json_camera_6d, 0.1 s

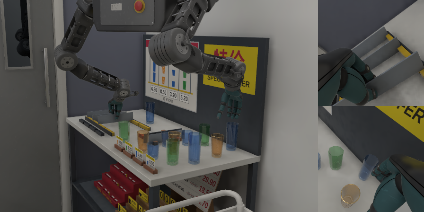R 268 39 1443, -26 95 20, 56 -2 83, 96, tips 15 -12 123, 21 106 124, 4 106 125, -13 107 122. L -240 64 2000, -6 96 27, 51 27 -82, 0, tips 14 -40 124, 24 -52 125, 6 -52 125, -10 -43 55. Base. Camera 519, 1 -98 -20
{"right": {"position": [0.268, 0.039, 1.443], "rotation": [-0.789, -0.325, 0.522, 0.558, -0.023, 0.829], "gripper": 0.096, "thumb": [0.015, -0.012, 0.123], "index": [0.021, 0.106, 0.124], "middle": [0.004, 0.106, 0.125], "ring": [-0.013, 0.107, 0.122]}, "left": {"position": [-0.240, 0.064, 2.000], "rotation": [0.857, -0.087, 0.509, 0.512, 0.266, -0.817], "gripper": 0.000, "thumb": [0.014, -0.040, 0.124], "index": [0.024, -0.052, 0.125], "middle": [0.006, -0.052, 0.125], "ring": [-0.010, -0.043, 0.055]}, "base": [0.000, 0.000, 0.000]}

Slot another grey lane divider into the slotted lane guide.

{"right": {"position": [0.268, 0.039, 1.443], "rotation": [-0.789, -0.325, 0.522, 0.558, -0.024, 0.829], "gripper": 0.096, "thumb": [0.015, -0.012, 0.123], "index": [0.021, 0.106, 0.124], "middle": [0.004, 0.106, 0.125], "ring": [-0.013, 0.107, 0.122]}, "left": {"position": [-0.242, 0.065, 1.999], "rotation": [0.857, -0.084, 0.509, 0.512, 0.264, -0.818], "gripper": 0.000, "thumb": [0.014, -0.043, 0.123], "index": [0.024, -0.050, 0.125], "middle": [0.006, -0.051, 0.124], "ring": [-0.010, -0.042, 0.056]}, "base": [0.000, 0.000, 0.000]}
